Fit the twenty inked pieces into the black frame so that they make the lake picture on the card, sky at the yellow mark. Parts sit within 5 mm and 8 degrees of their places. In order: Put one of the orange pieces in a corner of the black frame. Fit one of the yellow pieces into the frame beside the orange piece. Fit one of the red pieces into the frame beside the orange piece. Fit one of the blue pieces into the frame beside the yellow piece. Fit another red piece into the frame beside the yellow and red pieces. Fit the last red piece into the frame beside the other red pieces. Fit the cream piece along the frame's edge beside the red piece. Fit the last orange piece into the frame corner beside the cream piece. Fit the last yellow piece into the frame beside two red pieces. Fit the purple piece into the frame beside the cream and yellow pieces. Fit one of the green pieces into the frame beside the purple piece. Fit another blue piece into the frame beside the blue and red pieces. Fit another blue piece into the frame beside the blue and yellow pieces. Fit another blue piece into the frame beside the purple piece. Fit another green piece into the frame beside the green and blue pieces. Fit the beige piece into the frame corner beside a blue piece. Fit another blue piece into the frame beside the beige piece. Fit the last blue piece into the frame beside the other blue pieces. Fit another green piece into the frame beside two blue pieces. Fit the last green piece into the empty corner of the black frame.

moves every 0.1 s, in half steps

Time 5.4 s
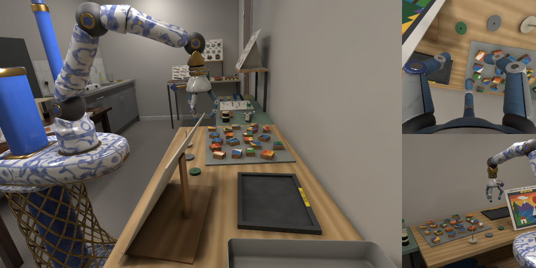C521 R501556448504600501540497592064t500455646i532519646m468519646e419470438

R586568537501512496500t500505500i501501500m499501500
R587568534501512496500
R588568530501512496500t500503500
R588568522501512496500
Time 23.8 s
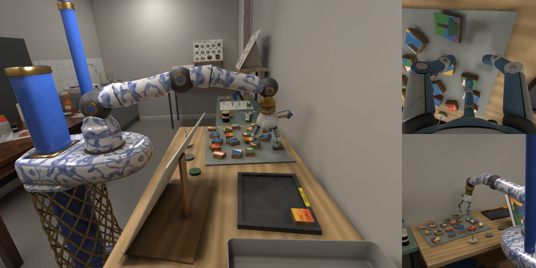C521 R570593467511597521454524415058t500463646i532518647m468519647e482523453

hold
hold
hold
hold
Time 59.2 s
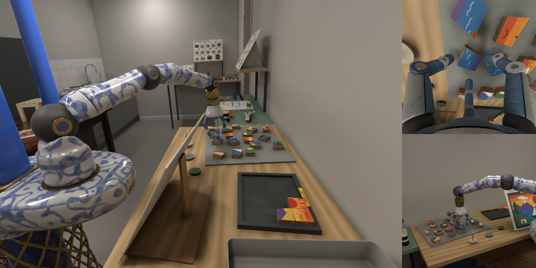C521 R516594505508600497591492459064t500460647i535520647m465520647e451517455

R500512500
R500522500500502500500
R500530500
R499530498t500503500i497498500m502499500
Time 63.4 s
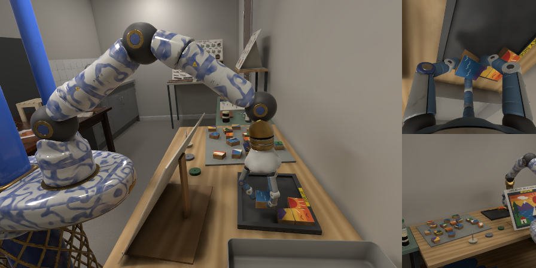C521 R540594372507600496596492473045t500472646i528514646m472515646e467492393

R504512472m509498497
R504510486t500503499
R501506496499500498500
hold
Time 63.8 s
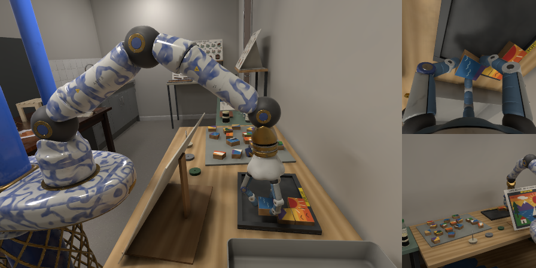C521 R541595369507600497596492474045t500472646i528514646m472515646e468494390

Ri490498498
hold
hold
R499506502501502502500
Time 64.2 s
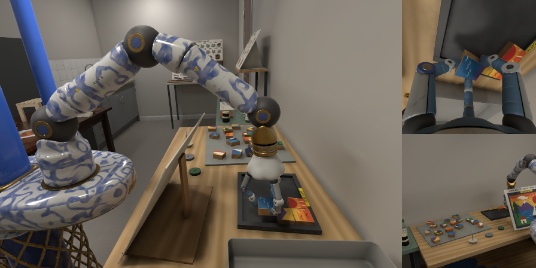C521 R541596369507600497596492474045t500472646i527515646m471515646e468494390

R499512502503502503500
R499516502
R500516500
R504514499
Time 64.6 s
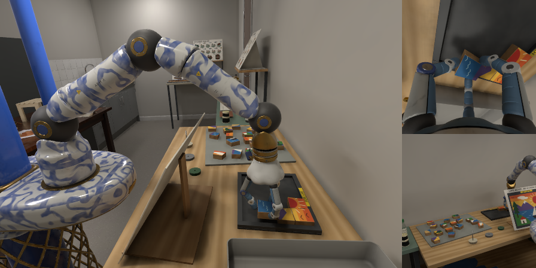C521 R541599369506600498596494473045t500472646i527515646m471515646e469496390

R507510496
R505512496499500498500
R500516500499500496500
R498514499
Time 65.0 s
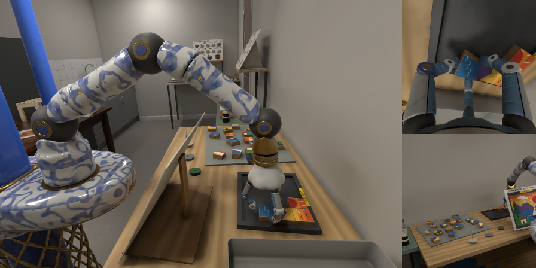C521 R542602369507600497596492473045t500472646i527515646m471515646e470498390

R499510496t500502499i493498498m508498498
R499504496t500501500i498499500m503499500
R498498499t500499500i501500500m499500500
Rt500498500i501501500m499501500
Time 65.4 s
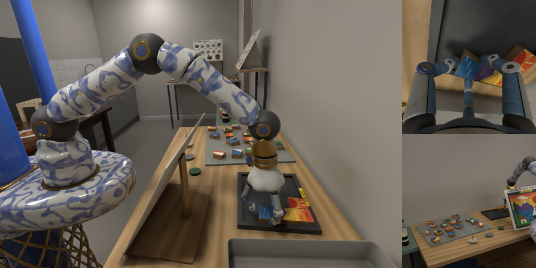C521 R541603368508600497596492473047t500471646i529515647m470515646e470498389

Rt500498500i501501500m498501500
R500500500t500497500i501502500m498502500
Rt500494500i503503500m496503500
Rt500494501m498502500
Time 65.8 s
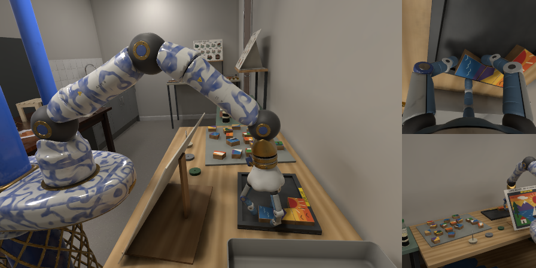C521 R541603368508600497596492473055t500466646i531517647m468518646e470498389

Rt500495501
R500498500
R500492500
R500484500
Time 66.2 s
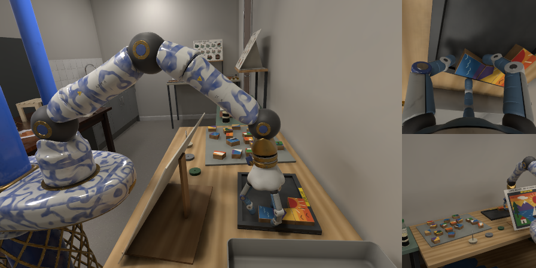C521 R541602368508600497596492473059t500463647i533518647m467518646e470498389

R501472504m500501500
R507464510499502498500t500497500i502502500m498502500
R521466529503508497500t500493500i505503500m495504500
R537472550507514496500t500494500
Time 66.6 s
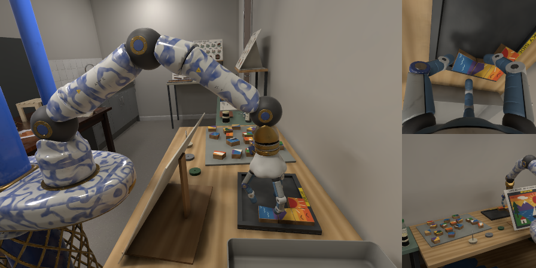C521 R545595373509600499595491469066t500459647i535520647m465520646e469495391

R551478569508520493500m497502500
R558482579511526488500
R562484586513530486500i501501500
R563486590513532486500
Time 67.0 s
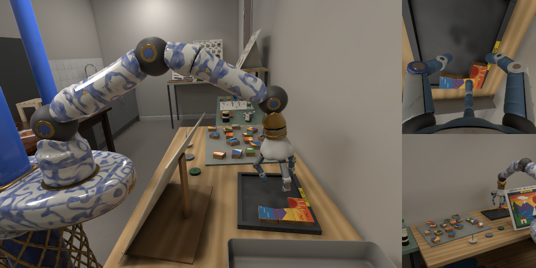C521 R558591391518598504585487449070t500457647i537521647m463522646e471500397

R563490590512534484500
R560496585510534483500
R555498574509534481500
R547502563507532481500
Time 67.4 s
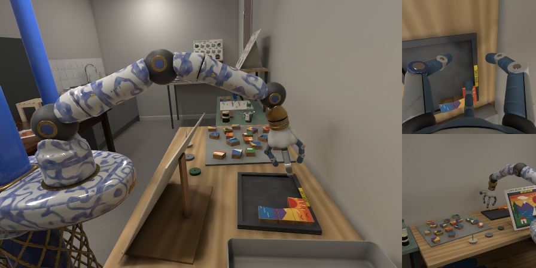C521 R571590409531595505567482428071t500457647i538522647m463522646e474507406

R535506550506526484500
R526510538504520486500
R517508522503514489500
R509510510
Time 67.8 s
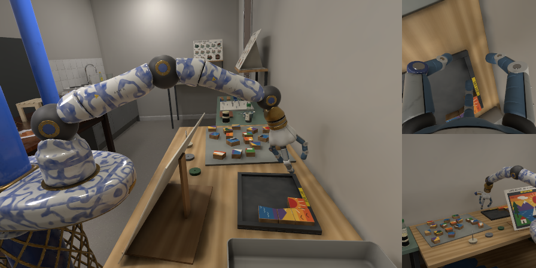C521 R576591417539592503555479419071t500457647i538522647m463522646e474511413

R503506503499502498500
hold
hold
hold
B500501500
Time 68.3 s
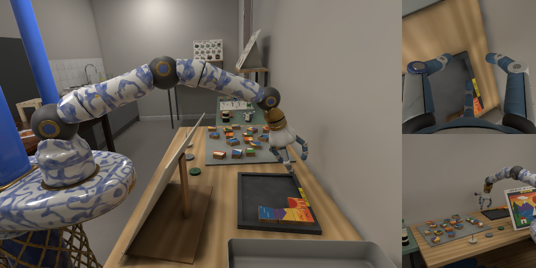C521 R577592417540592503555479419071t500457647i538522647m463522646e474511413

B500505500
B500510500
B500516500
B499522500
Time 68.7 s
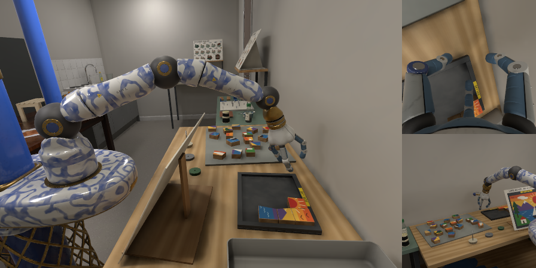C521 R577592421540592503555479419071t500457647i538522647m463522646e474511417

B499526500
B500531501
B500536501
B499540500
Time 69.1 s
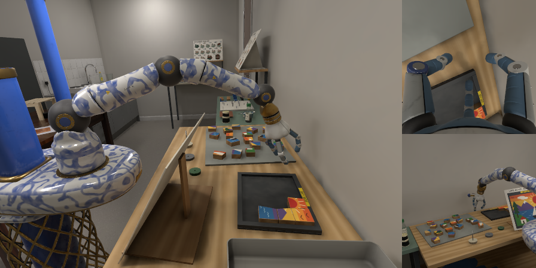C521 R578592435540592503555479419071t500457647i538522647m463522646e475511431

R500498500 B499543500
B499546500
B499549501
B500551501
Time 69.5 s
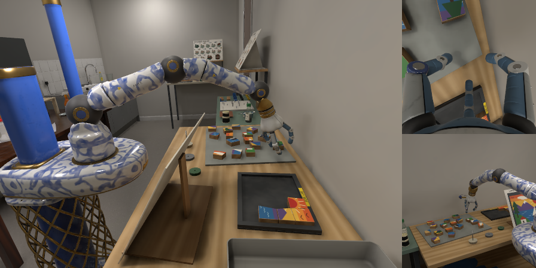C521 R579592456540592503555479419071t500457647i538522647m463522646e476512452

B500552500
B499553500
B499553501
B499552501
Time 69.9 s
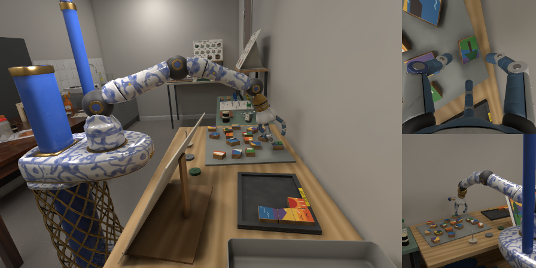C521 R580592480540592503555479419071t500457647i538522647m463522646e478512475

B499551501
B499550500
B499548500
B499545501
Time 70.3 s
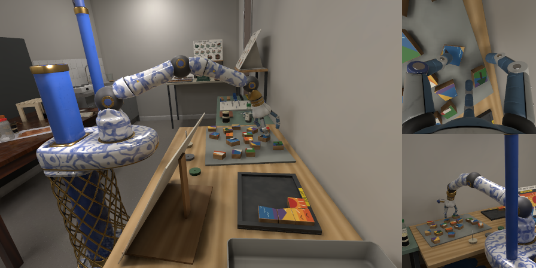C521 R581592502540592503555479419071t500457647i538522647m463522646e479512498

B500541501
B500537500
B499533500
B499529500
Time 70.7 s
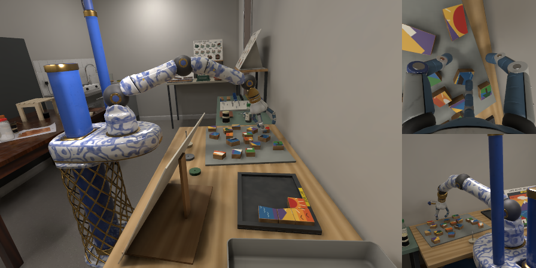C521 R582592519539592503555479419071t500457647i538522647m463522646e480512514

B500524500
B500518500
B500513500
B500508501
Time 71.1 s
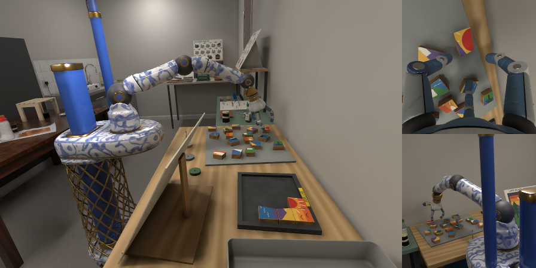C521 R583592528540592503555479419071t500457647i538522647m463522646e480512523

hold
hold
hold
hold
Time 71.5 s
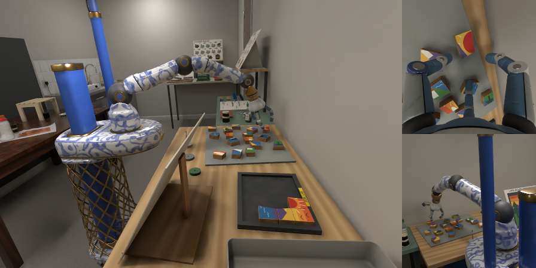C521 R583592529540592503556479420071t500457647i538522647m463522646e480512524

R504496505501504498500
R511494509501508496500
R520494521500514494500
R529498531502518491500
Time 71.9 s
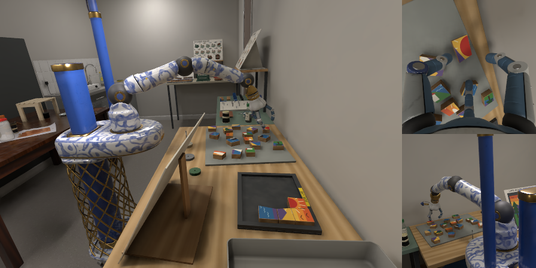C521 R586591531542591501550478416071t500457647i538522647m463522646e481514526

R534500532501516489500
R533502530500514492500
R523504523500508494500
R512506513501504496500
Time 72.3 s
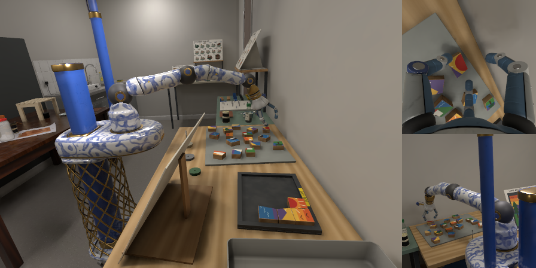C521 R592591538547588497540476411071t500457647i538522647m463522646e483525528

R505502505
hold
hold
hold
hold
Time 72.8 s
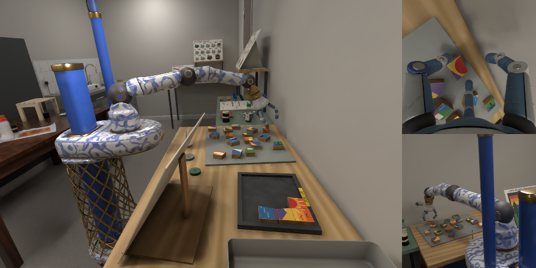C521 R593592538548588497539476411071t500457647i538522647m463522646e483526528

hold
hold
R501500502
hold
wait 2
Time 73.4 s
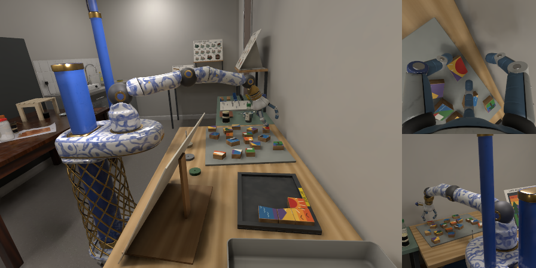C521 R593592539548588497539476411071t500457647i538522647m463522646e483527528

R498510494
R497524490
R498530492
R499530496t500503500i497498500m502499500
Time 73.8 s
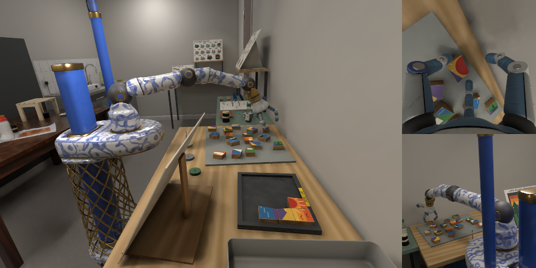C521 R593596537548588497539476411071t500457647i538522647m463522646e483527528

R500524500t500509500i493496500m507496500
R500516500t500505500i496497500m504497500
R500508500t500505500i495497500m504497500
Rt500504500i496498500m504497500
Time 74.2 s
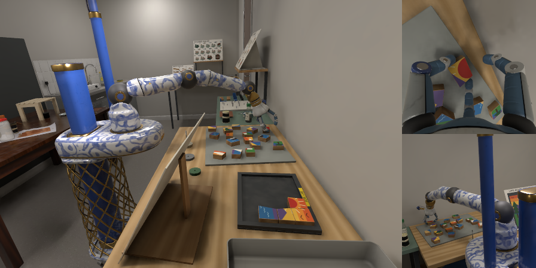C521 R593600537548588497539476411059t500463647i533519647m467519647e484530528

Rt500504499i495498499m504498499
Rt500507498i492496498m508495498
hold
Rt500508498i494496498m509493497
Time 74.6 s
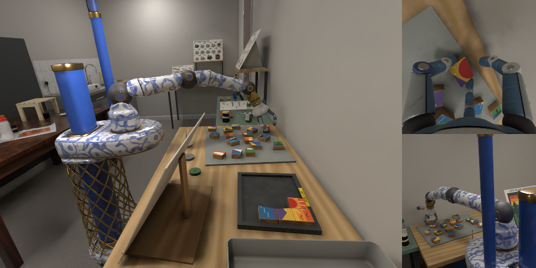C521 R593600537548588497539476411051t500465646i525515645m470520646e484530528

Rm508492498
hold
R500498500m506491498
R500490500t500506499m505491498
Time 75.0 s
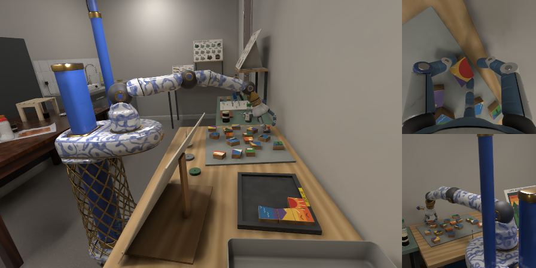C521 R593600537548588497539476411047t500466646i522513644m471520646e484530528

R498480499i501501501
R495470497i502501501m504492498
R488466495t500506499
R468468482t500505499i502501501m503493499
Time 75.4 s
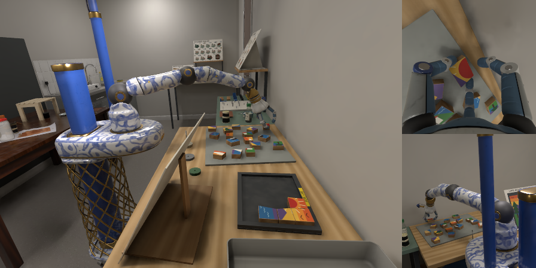C521 R592594537548588497539476411049t500465647i523513645m470519646e482523529

R445474466m503494499
R431478447501500502500t500504499i502501500m503494499
R430484426i502501500
R435488410m503495499
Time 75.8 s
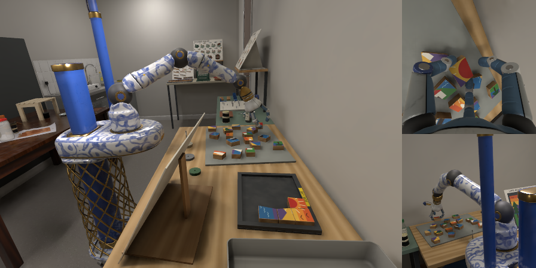C521 R578590525549587498539476411051t500465647i525514645m469519647e474501528

R443488400m504494499
R455490392t500506498i498499499m505493498
R466492387m506493498
R476494384501500504500
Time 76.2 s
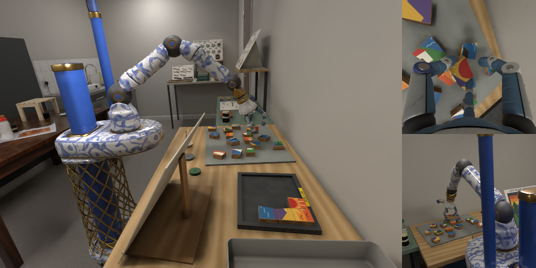C521 R568588501548588497538476411050t500465647i525514645m469519647e470489513

R482496385t500506499i498499500m507492498
R486496383t500507498m508492497
R491498384i498499499
R494500383i499499500
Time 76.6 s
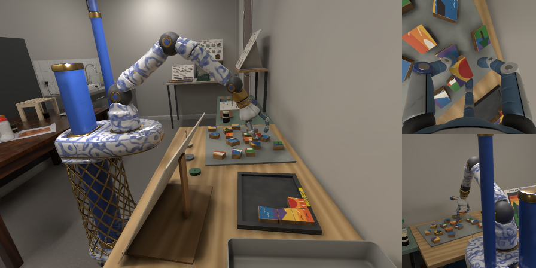C521 R564587475547588497539477411049t500466646i523513645m470519647e470488496

R496502383t500506499m506492498
R498502382i501501501
R496504383m505492498
R497506387i502501500m504493498
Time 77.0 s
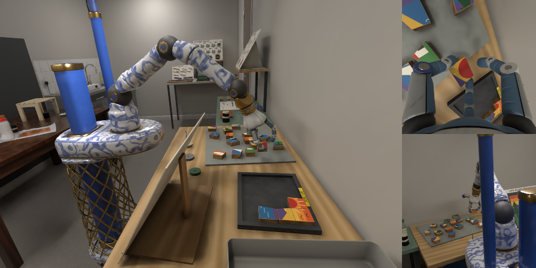C521 R564588449546589497539477411049t500465647i523513645m470519646e470494480

R495506391502502499500t500505499i502501500m503493499
R494508404i502501500m503494499
R492512419500500500500
R493514438m505494498
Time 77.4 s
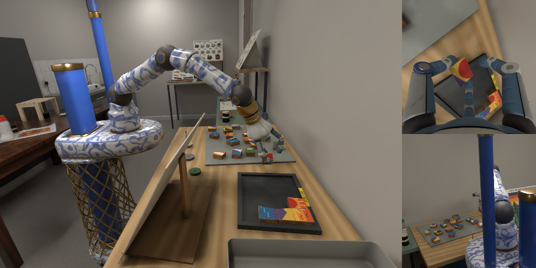C521 R562590427546589498539478411051t500465647i525514645m468519647e470503468

R493514454t500506498i499499500m506493498
R494512472
R498510486
Ri499499500m507493498
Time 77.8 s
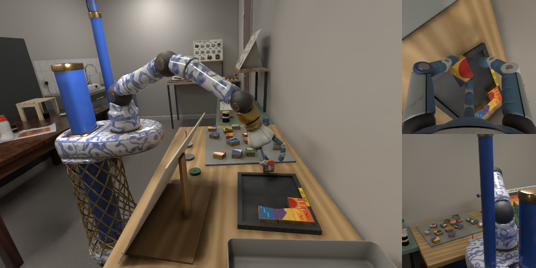C521 R561593420546589498539478411050t500465646i524514645m469518647e470507463

Rt500506499i499499500
Rm507492498
Ri499500500
Ri501501500m505493498
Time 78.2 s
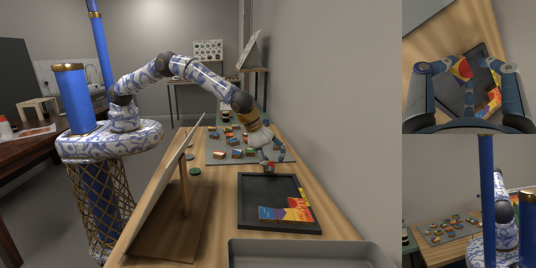C521 R561593420546589498539478411049t500465647i523513645m469518647e470507463

Rt500505498 B500494500
Rt500504499i502502501m504494499 B500483499
Ri502501501m503495499 B501472499
Rt500506499i499500500m505493498 B501463498
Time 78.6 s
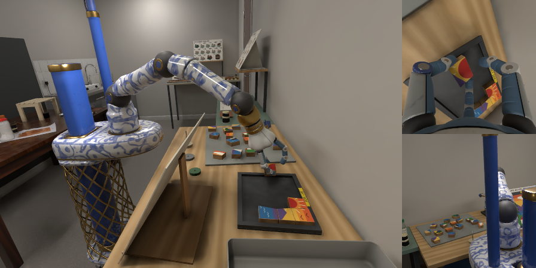C521 R561593413546589498539478411051t500465647i525514646m469518647e470507456

Rm506493498 B500456498
R498500499 B500453498
B501453498
Ri501500500m505494498 B501457498
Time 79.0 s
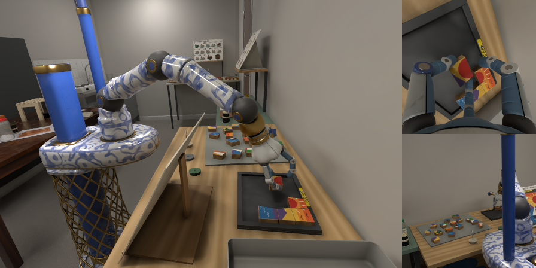C521 R559593391546589498538478410050t500465647i524514645m469518647e468507435

Rt500505499 B501464499
Ri502501500m504494499 B501473499
B500484499
hold
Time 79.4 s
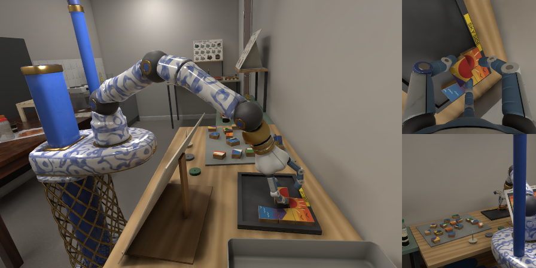C521 R558593379546589498538478410051t500465647i525515645m469519647e467507423

Ri499500500m506493498
Ri499499500
hold
hold
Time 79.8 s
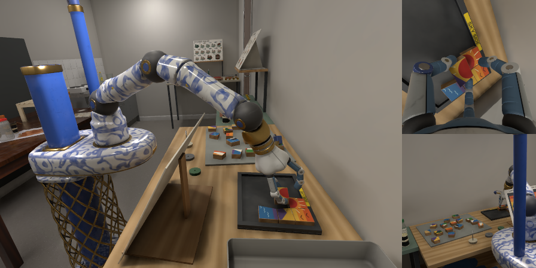C521 R558593379546589497538478410051t500465647i525514645m469518647e467507423

Rm505494498
hold
Ri501501500
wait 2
R500504500498496499500
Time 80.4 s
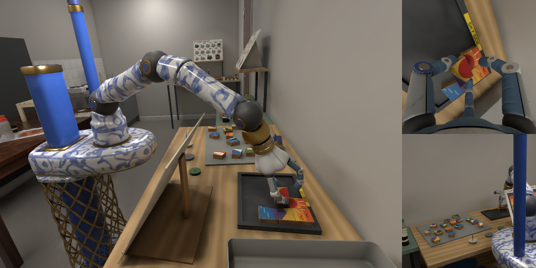C521 R558593379546589497538478410051t500465647i525515645m469518647e467507423

R500510500496492499500t500506498i499499499m506493498
R498516501
R500518500
R503512495t500507499i498499500m507492498
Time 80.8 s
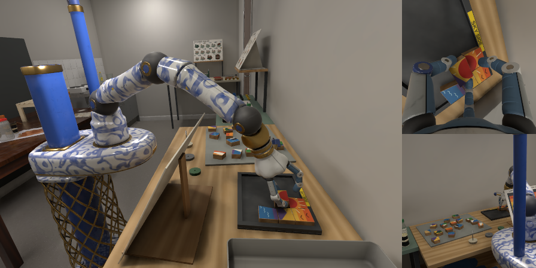C521 R558596379546589497541476412050t500465647i525514644m469518647e467509422

R507508494498500499500t500507498i497499499m508491497
R502510501484500494500i497499500
R499512511468500491500t500507498i499499500m508492497
R498508513469500493500m507492498
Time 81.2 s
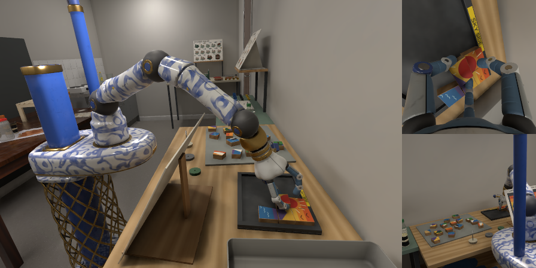C521 R558599379550586487540464416048t500465647i522513644m470519646e468506426

R498506509480500495500t500505499i501500500m505494499
R500504500489500497500t500502500i500501500m501498500
Rt500499500m499500500
Rt500499500i501501500m498500500
